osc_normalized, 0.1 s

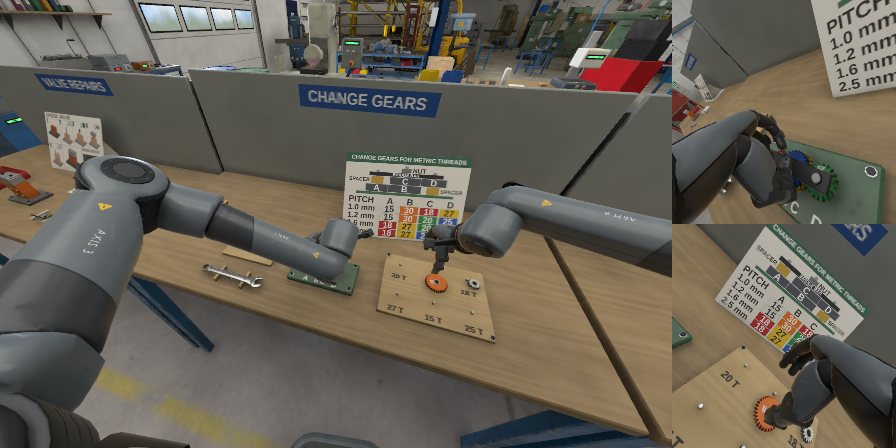R 545 -201 138, 1 0 -100, 100 0 1, 60, tips 17 8 124, 27 85 124, 6 84 125, -13 40 66. L 561 100 67, 2 0 -100, -75 -66 -2, 13, tips 17 -26 108, 26 -68 109, 6 -43 74, -13 -41 66. Base. Head 7 42. Camera 133 10 602, 74 9 -67, 12 -99 0

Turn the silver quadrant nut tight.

[0.000, 0.000, 0.000, 0.000, 0.000, 0.000, -0.25, 0.000, 0.000, 0.000, 0.000, 0.000, 0.000, 0.000, 0.000, 0.000, 0.000, 0.000, 0.000, -0.005, 0.002, -0.008, 0.000, 0.000, 0.000, 0.86, 0.000, 0.000, 0.000, -0.003, 0.008, -0.002, 0.000, 0.000, 0.000, 0.000, 0.000, 0.000, 0.000, 0.000, 0.000, 0.000, 0.000]
